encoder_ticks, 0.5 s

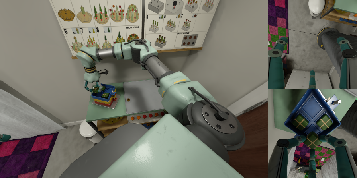R joints 93 25 -99 79 -110 92 64, 581 -108 167, 1 12 -99, -78 62 7, 45, tips 0 -30 146, 26 16 146, -27 15 146. L joints 112 61 -86 124 -114 128 -59, 369 289 336, 0 0 -100, 19 -98 0, 142, tips 0 82 147, 71 -41 147, -71 -41 147. Torso joints 400. Base. Head -39 48. Camera 88 -49 633, 52 -42 -74, -63 -78 0
3103,2327,923,2942,798,3091,2782,45,0,-30,146,26,16,146,-27,15,146,3322,2743,1066,3458,750,3509,1372,142,0,82,147,71,-41,147,-71,-41,147,400,0,0,2048,1602,2594

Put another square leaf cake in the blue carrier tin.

3065,2336,928,2953,781,3046,2804,30,0,-22,143,15,10,142,-15,9,142,3322,2743,1066,3458,750,3509,1371,142,0,82,147,71,-41,147,-71,-41,147,400,0,0,2048,1603,2594
